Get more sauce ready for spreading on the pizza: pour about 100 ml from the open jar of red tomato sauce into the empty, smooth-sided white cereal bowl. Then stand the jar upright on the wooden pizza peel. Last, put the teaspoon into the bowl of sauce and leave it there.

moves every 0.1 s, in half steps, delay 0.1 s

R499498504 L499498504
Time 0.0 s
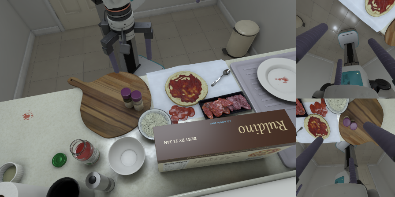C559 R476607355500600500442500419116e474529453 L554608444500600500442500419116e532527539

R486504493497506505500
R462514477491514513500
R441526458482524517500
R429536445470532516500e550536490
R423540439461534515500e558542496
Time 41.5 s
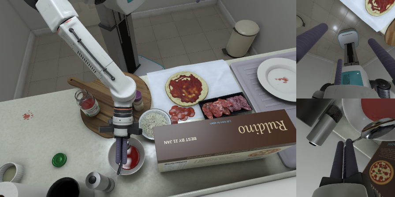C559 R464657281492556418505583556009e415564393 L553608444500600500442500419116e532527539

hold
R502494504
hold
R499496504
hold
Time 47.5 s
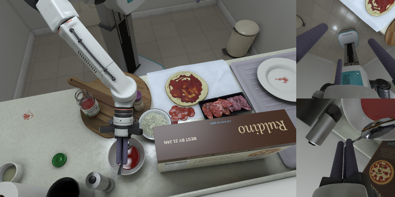C559 R465657281492556418505583556009e415564393 L554608444500600500442500419116e532527539

hold
hold
hold
hold
R494516494
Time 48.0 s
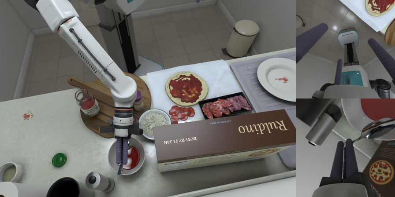C559 R465657281492556418505583556009e415564393 L554608444500600500442500419116e532527539

R492536483497500501500
R493554481496500499500
R495558487496498499500
R496546492
R497530501498500499500
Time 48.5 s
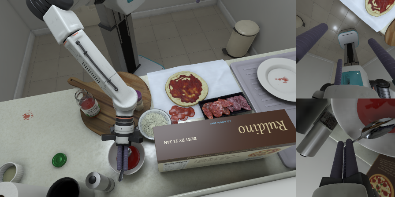C559 R463671276492554416504584554009e418573388 L554608444500600500442500419116e532527539

R499520504
R499514504500500500515
R499506504
hold
R499500502
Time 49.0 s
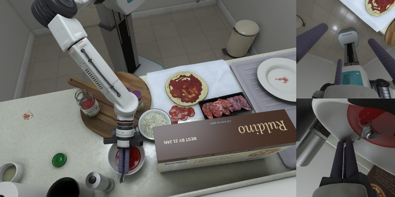C559 R463675276492554416505584554021e419576387 L554608444500600500442500419116e532527539

R499494504
R500474517
R503450531
R504426548e506432531
R505414561500500500523e508416542
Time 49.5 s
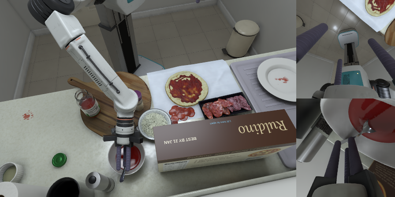C559 R464668280492555417505584554025e417567391 L553608444500600500442500419116e532527540

R506410567e497422544
R504418565500500500540e491432545
R501436552500502500522e494450537
R500454536
R501476520
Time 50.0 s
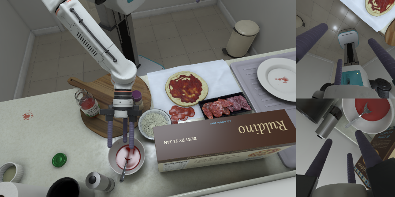C559 R465648296493554416506584554070e414550402 L553608444500600500442500419116e532527539

hold
hold
hold
R499496504
hold
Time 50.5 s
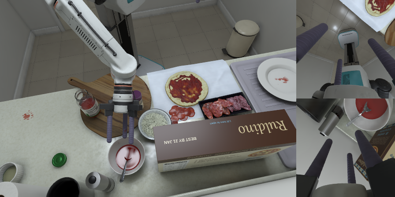C559 R465646297492554416505584554070e414549403 L554608444500600500442500419116e532527539

R498494506
hold
hold
hold
hold
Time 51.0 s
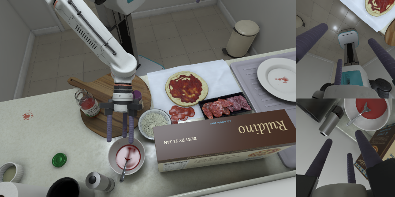C559 R465646297492554416505584554070e414549403 L554608444500600500442500419116e532527539

hold
hold
hold
hold
hold
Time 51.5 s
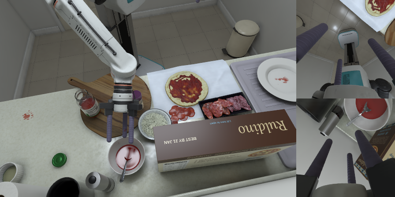C559 R465646297492554416505584554070e414549403 L554608444500600500442500419116e532527539

hold
hold
hold
hold
hold
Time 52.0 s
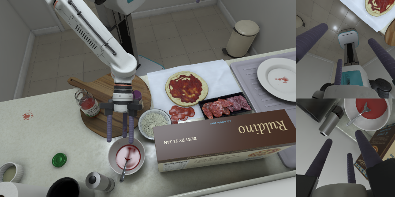C559 R465646297492554416505584554070e414549403 L554608444500600500442500419116e532527539

hold
hold
hold
hold
hold
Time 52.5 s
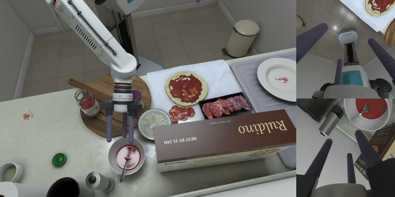C559 R465646297492554416505584554070e414549403 L554608444500600500442500419116e532527539

done
